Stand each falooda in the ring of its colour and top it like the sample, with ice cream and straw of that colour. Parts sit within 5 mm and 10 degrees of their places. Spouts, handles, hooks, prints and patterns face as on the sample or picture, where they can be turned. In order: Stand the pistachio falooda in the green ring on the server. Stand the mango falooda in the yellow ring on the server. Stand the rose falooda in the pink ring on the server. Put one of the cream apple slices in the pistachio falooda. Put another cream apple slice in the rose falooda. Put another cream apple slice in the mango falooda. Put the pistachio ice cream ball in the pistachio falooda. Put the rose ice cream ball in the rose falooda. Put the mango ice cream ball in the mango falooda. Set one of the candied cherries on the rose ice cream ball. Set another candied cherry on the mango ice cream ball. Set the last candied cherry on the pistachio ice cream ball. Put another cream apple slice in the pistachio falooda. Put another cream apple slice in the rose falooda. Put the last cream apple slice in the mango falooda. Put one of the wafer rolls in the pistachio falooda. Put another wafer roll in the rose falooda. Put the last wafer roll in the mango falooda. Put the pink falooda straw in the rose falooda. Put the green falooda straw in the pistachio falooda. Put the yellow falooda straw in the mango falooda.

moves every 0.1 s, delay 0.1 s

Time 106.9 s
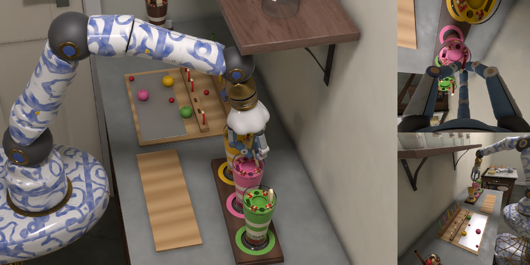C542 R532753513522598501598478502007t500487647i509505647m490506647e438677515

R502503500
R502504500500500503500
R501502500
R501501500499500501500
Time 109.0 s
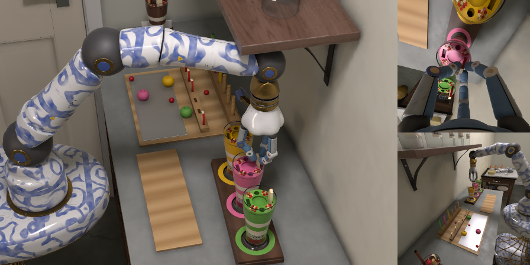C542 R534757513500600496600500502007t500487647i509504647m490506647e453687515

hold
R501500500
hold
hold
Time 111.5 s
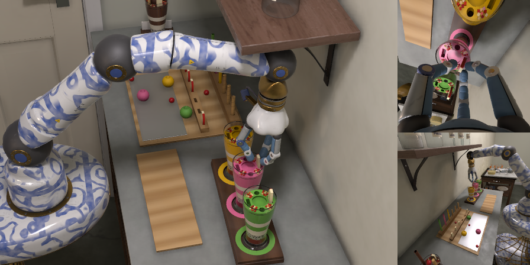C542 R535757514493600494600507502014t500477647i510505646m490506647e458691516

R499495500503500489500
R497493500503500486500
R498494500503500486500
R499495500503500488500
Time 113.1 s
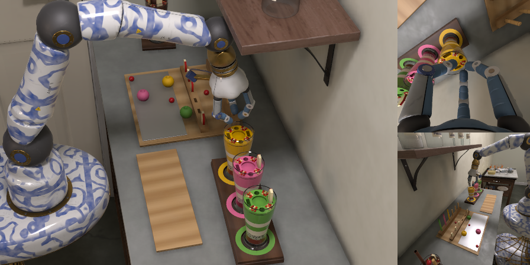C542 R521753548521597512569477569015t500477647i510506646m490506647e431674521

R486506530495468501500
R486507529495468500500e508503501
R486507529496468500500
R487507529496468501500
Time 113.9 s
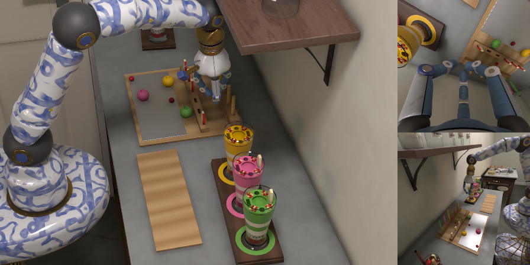C542 R509758575507599510479492598015t500477647i510506646m490506647e439678525

R491504532496468500500
R490505532496468500500
R490507532497468500500
R490508531497468500500
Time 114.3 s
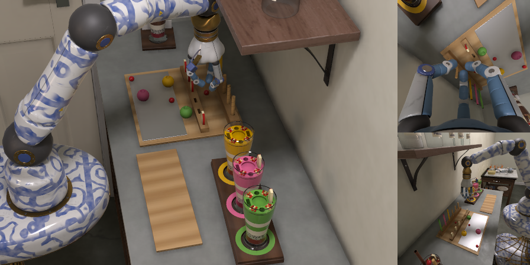C542 R505760589503600505436498576015t500477647i510506646m490506647e446682530

R490508531497468499500
R490510531498468499500
R490512531499468499500
R490515532499468499500
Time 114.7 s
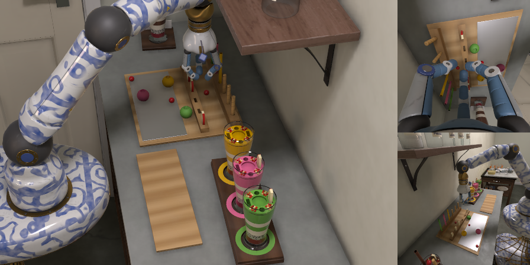C542 R500764603502600501407501537015t500477647i510506646m490506647e452688537

R488518535499469499500
R487526539499473500500
R488532539500478500500
R493532528501487501500
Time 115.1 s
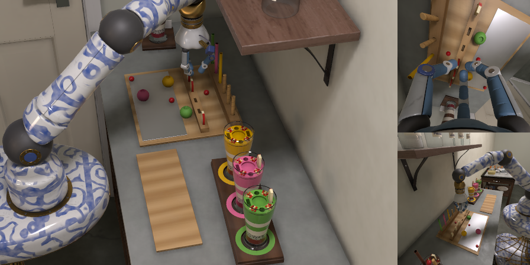C542 R495773618502600499400502491015t500477647i510506646m490506647e458696547

R498526513501495501500
R501516504
R501506501
R500501500
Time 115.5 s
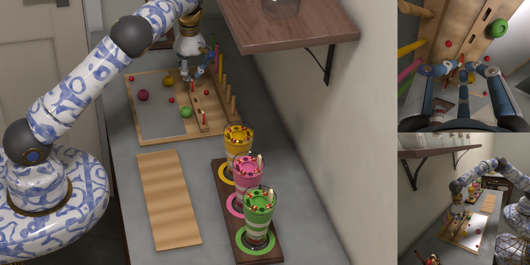C542 R494785626501600499402501479015t500477647i510506646m490506647e461703554

hold
hold
R501506500500499500500
R502511500
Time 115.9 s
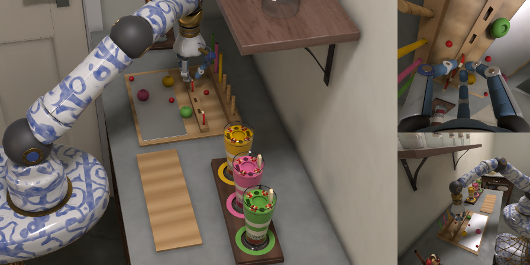C542 R494785627501600500402501479015t500477647i510506646m490506647e461703554

R502512500
R501510500
R500506500
hold
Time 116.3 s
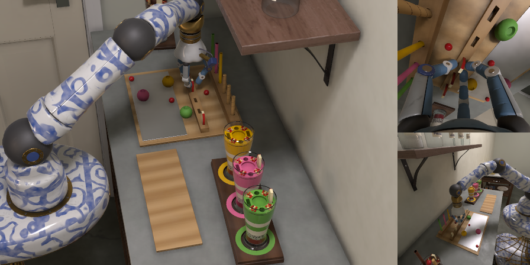C542 R494790627501600500402501478015t500477647i510506646m490506647e463705554

hold
hold
Rt500503500i498499500m502499500
hold
Rt500503500i498499500m502499500
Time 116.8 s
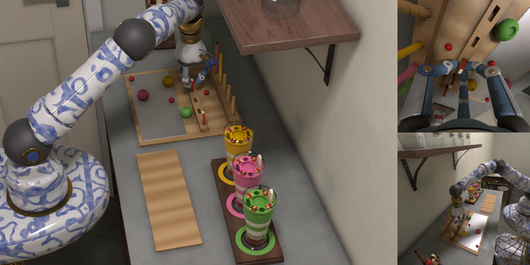C542 R494790627501600500402501478013t500479647i510505646m491505647e463706555

Rt500503500i498499500m502499499
Rt500503500
Rt500503500
Rt500503500i499500500m501500500
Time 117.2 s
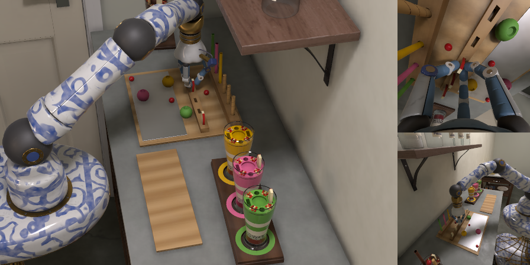C542 R494790627501600500402501478007t500482647i508504647m492504646e463706555

Rt500504500
Ri498500500
Rt500503500i498499500m501499500
Rt500504500i497498499m501498500
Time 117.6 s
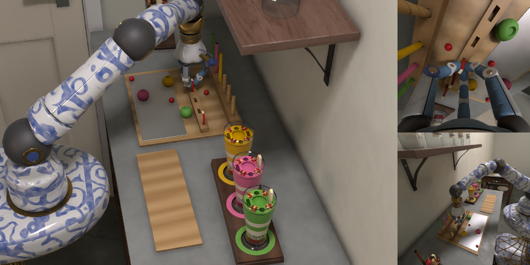C542 R494790627501600500402501478006t500485647i508505647m493505647e463706555

Rm502497499
R500499500t500504499i498497498
R500492500i498496498m502496498
R500484499i499496498m502495498
R502482495499500500500
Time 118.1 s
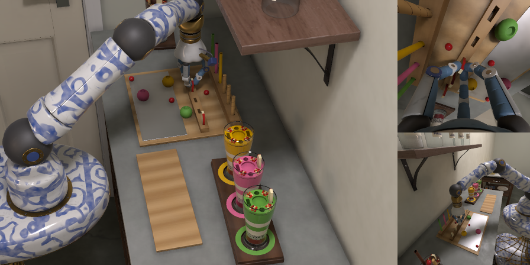C542 R494789627501600500402501478005t500486648i507505647m493505647e462705554

R504482491498502499500
R508479482499510499500
R512475473501518500500
R513476471503524499500
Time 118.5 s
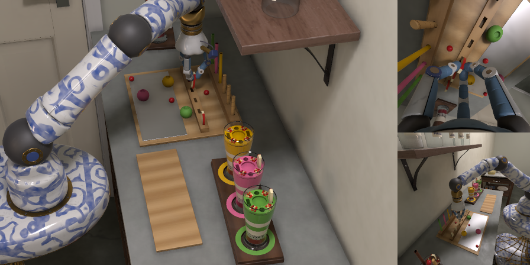C542 R496780622502600498401502484005t500485648i507504647m493504647e460701551

R512479474504529498500
R510482477504531498500
R509485479504531498500e488484482
R509487479504531497500
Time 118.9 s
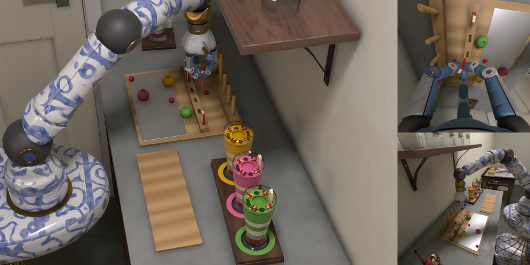C542 R502771611505600503403504526005t500485648i507504647m493504647e455691542

R509487479503532496500
R509487480503532495500
R510488480502531495500
R510489479501531494500
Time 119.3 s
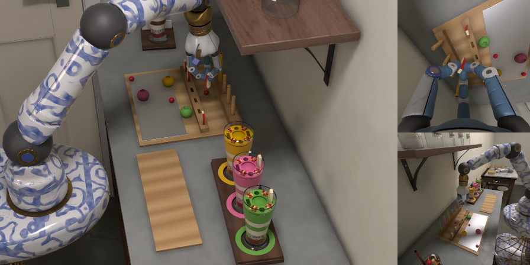C542 R506765602513599505427506568005t500485648i507504647m493504647e448684536

R510490479500531493500
R510491479500531493500
R511491480500531493500
R512491479499531492500
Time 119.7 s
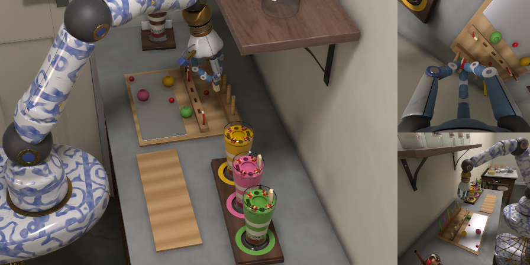C542 R511760592524597498467510594005t500485648i507504647m493504647e441680536

R511491479498531492500
R510490480497531492500
R510490481497531491500
R510489480497531491500
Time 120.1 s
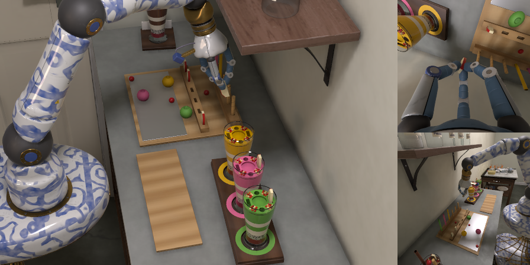C542 R516756583531594483515512598005t500485648i507504647m493504647e438679538

R509488479498531492500
R509489479498531493500
R509490480497531493500
R510491479496531493500
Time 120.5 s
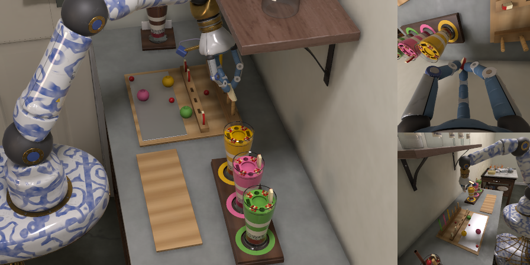C542 R520751573530589466559510580005t500485648i507504647m493504647e440681542

R510492478495531493500
R512494474495531494500
R514495471496530495500
R516498466499527496500
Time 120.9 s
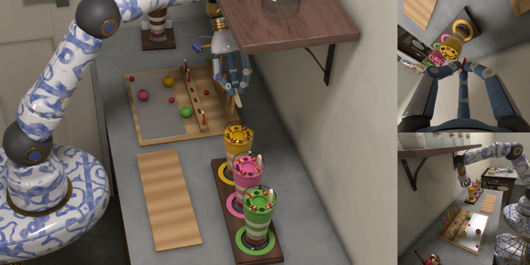C542 R524747563519584449590506544005t500485648i507504647m493504647e447687547

R516502463502521498500
R511507471506512501500
R506511482510505502500
R503511490511501502500
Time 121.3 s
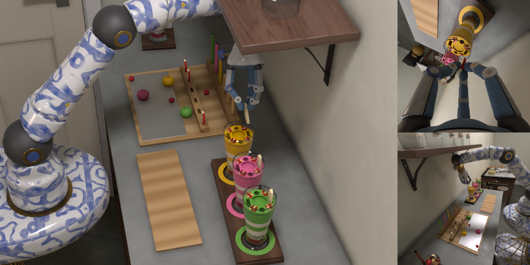C542 R529747549505584447599503514005t500485648i507504647m493504647e454691544

R502509494510500502500
R501506498507500501500
R500502499504500500500
hold
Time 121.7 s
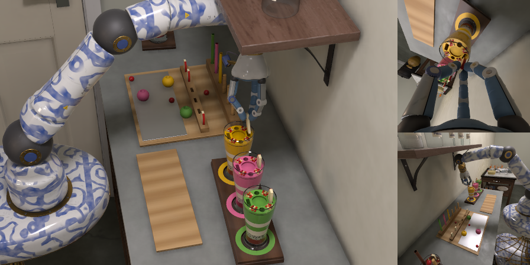C542 R530752546501591460599504512005t500485648i507504647m493504647e455690539

hold
hold
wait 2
R500501500500500501500
R501501500500501502500
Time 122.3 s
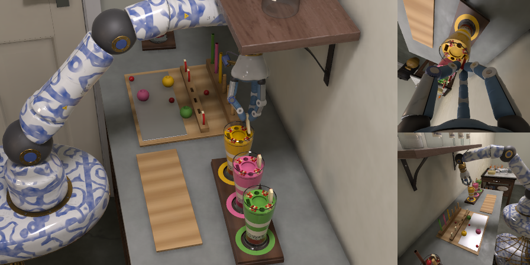C542 R530753546501592462599504512005t500485648i507504647m493504647e454690538

R501501501499502502500
R500500501499502502500
R500500501500502502500
R501500500500502502500
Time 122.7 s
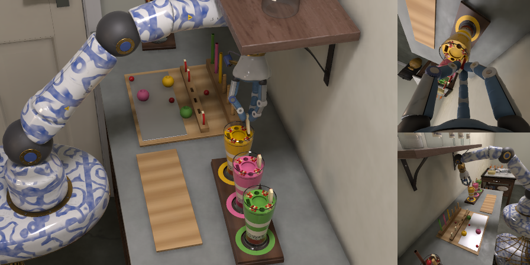C542 R530753546498592461599507510005t500485648i507504647m493504647e457692539

R501501500500502502500
R500501500500502502500
R500501499501501501500
R500500499502500501500
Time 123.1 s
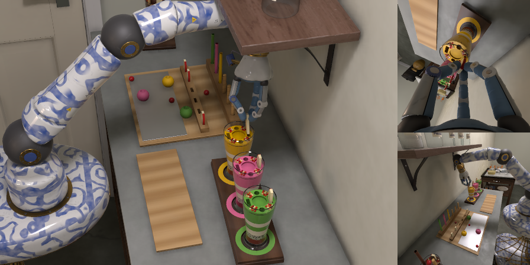C542 R530753546494592461599510507005t500485648i507504647m493504647e459694540

R500500499503500501500
R501500499503500500500
R500500498502500500500
R500501498502500501500
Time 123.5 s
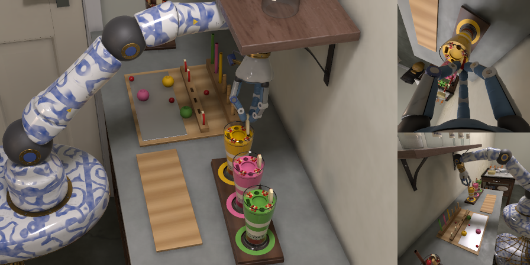C542 R531754546493593465599510507005t500485648i507504647m493504647e459694538

R501501499503500501500
R501501498503500501500
R500501498503500500500
R500501499503500500500
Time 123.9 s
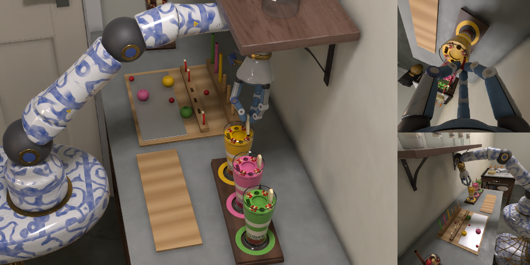C542 R531754545492594468599511508004t500485648i507504646m493503647e460694537

R500502498503500501500
R501502498502500501500
R501502498502500501500
R500502498503500500500
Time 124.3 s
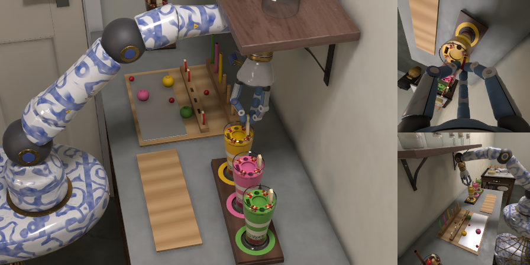C542 R531754545491596472599512508004t500485648i507504646m493503647e460694536

R500502498503500500500
R500502498503500501500
R501503499503500501500
R501503498503500501500
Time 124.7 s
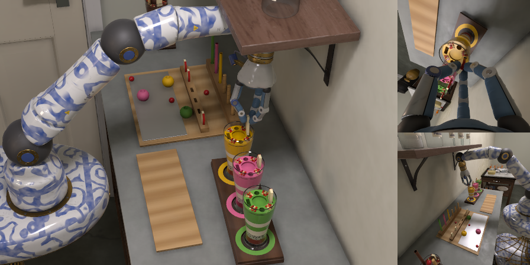C542 R531754544490597476599512509004t500485648i507504646m493503647e460693534

hold
R500502498502500500500
R500502498503500500500
R500502498502500501500
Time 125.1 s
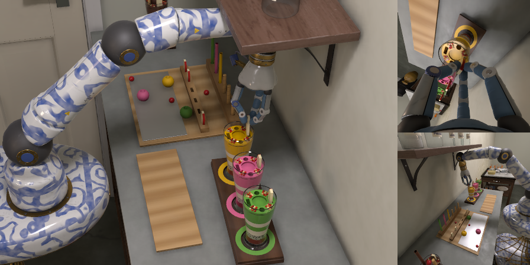C542 R531754544489597479599513509004t500485648i507503646m493503647e460693533

R500503499501500501500
R500503500
hold
hold
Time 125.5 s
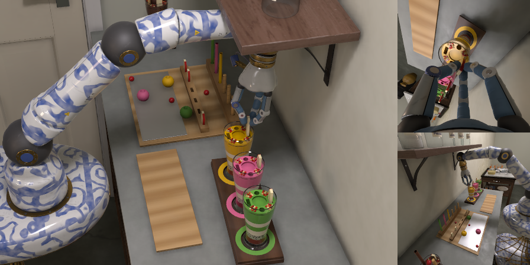C542 R531755543489598482599513510004t500485648i507503646m493503646e460693532

hold
R500504499501500500500
R501506498e501500494
R501504498502500500500
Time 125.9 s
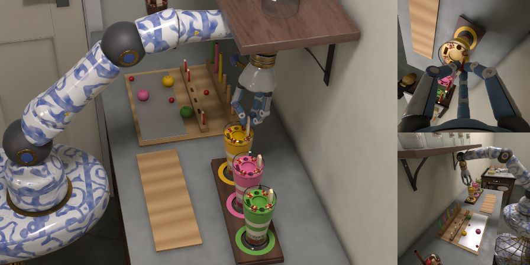C542 R531755543489598482599513510004t500485648i507503646m493503647e460693532

R501504498503500501500
R500504498504500501500
R501504498504500501500
hold
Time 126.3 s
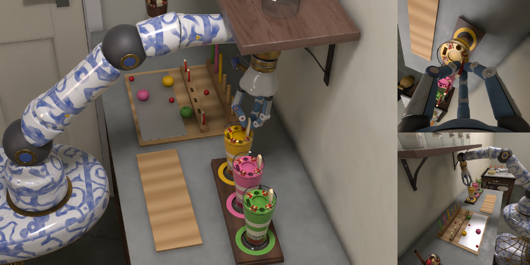C542 R531756543488598486599514510004t500485648i507503646m493503646e461693529

R500503499501500500500
hold
hold
hold
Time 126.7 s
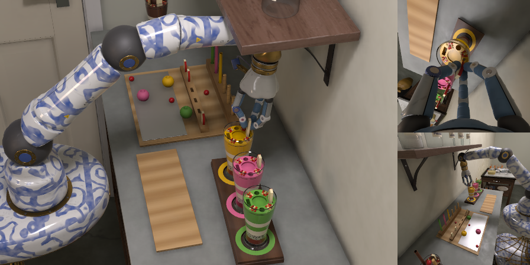C542 R531757542488599488598514511004t500485648i507503646m493503646e461693528

R500501500499500500500
R500500501497500500500
R500500502496500499500
R499499502496500499500
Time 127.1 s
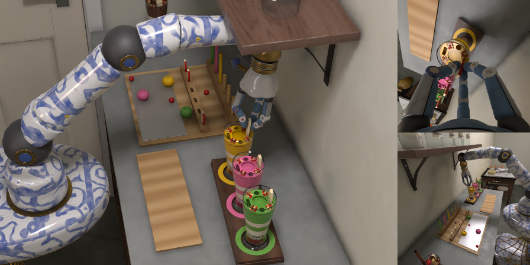C542 R531756542488598487598514511004t500485648i507503646m493503647e461694529

R499498502497500499500
R500497502497500499500
R500494501
R500493501
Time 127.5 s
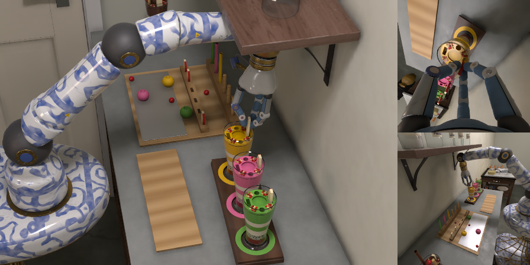C542 R531756543489598482599513510004t500485648i507503646m493503647e460693531

R500494500
hold
R500499500
R500499500
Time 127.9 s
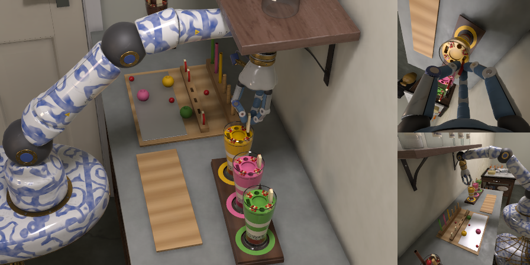C542 R531753543489598481599513510004t500485648i507503646m493503647e460693531

hold
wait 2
R499496502496500499500
R499492504492500499500
R499491507492500498500
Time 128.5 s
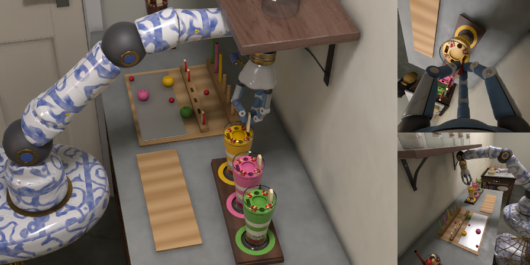C542 R531753544490597479599512509004t500485648i507503646m493503647e460693532

R501492509494500498500
R503493516497500498500
R506495527500499498500
R499500502500500500500 B500500500
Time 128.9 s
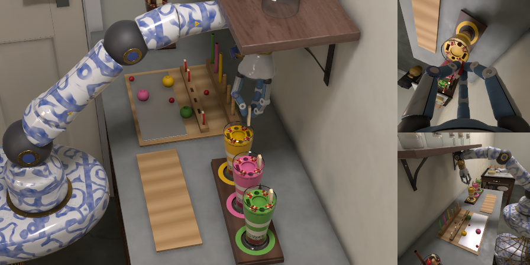C542 R531750546492595471599511508004t500485648i507503646m493503647e460695537

hold
hold
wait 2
R502499506496500499500
R504500512492500498500
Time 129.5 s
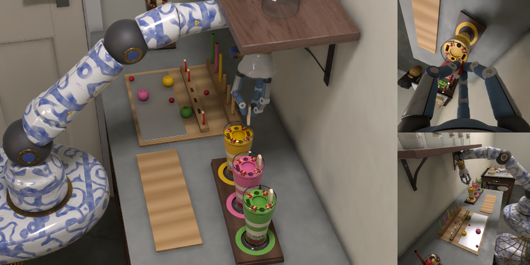C542 R531750547491595471599511508004t500485648i507503646m493503647e460695536

R504504517491500498500
R503505519492500498500
R499507522494500499500
R495510525498500500500
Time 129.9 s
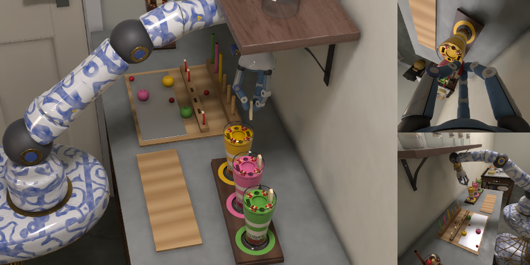C542 R533750553494591460599509507004t500485648i507503646m493503647e463700544

R488512530505500501500
R481512537511500501500
R477510538513500502500
R477509534512500502500
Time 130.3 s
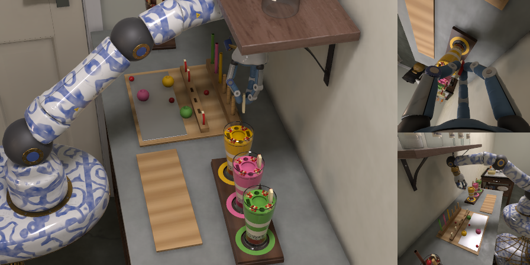C542 R528756567494593465599510507004t500485648i507503646m493503647e461700548

R483507525508500502500
R490504516504500501500
R496502508
hold
